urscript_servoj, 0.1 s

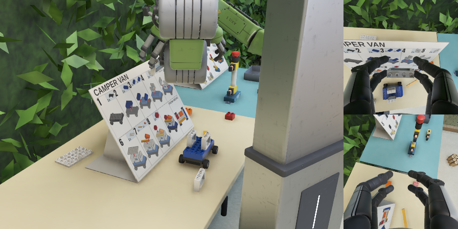R joints -12 -30 60 85 113 115 -79, 500 -234 259, 40 -40 -82, -71 -71 0, 32, tips 18 -24 147, 18 24 147, -18 24 147, -18 -24 146. L joints -36 -48 78 92 113 127 -79, 418 69 313, 47 11 -88, 44 -89 12, 51, tips 18 34 146, 18 -34 146, -18 -37 147, -18 37 147. Torso joints 835. Base. Camera -573 688 629, 75 -52 -40, -57 -82 0
servoj([-0.2040, -0.5231, 1.0543, 1.4779, 1.9792, 2.0007, -1.3706]) # right
rq_move(191) # right
set_thumb([0.018, -0.024, 0.147]) # right
set_index([0.018, 0.024, 0.147]) # right
set_middle([-0.018, 0.024, 0.147]) # right
set_ring([-0.018, -0.024, 0.146]) # right
servoj([-0.6220, -0.8304, 1.3564, 1.6089, 1.9747, 2.2131, -1.3856]) # left
rq_move(151) # left
set_thumb([0.018, 0.034, 0.146]) # left
set_index([0.018, -0.034, 0.146]) # left
set_middle([-0.018, -0.037, 0.147]) # left
set_ring([-0.018, 0.037, 0.147]) # left
set_torso([0.835])
set_base([0.000, 0.000, 0.0000])

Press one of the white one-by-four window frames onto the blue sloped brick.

servoj([-0.2040, -0.5336, 1.0758, 1.4672, 1.9789, 2.0013, -1.3712]) # right
set_middle([-0.018, 0.024, 0.146]) # right
servoj([-0.6650, -0.8815, 1.3130, 1.6828, 2.0388, 2.1587, -1.4620]) # left
rq_move(150) # left
set_middle([-0.018, -0.001, 0.136]) # left
set_ring([-0.018, 0.001, 0.136]) # left
set_torso([0.833])
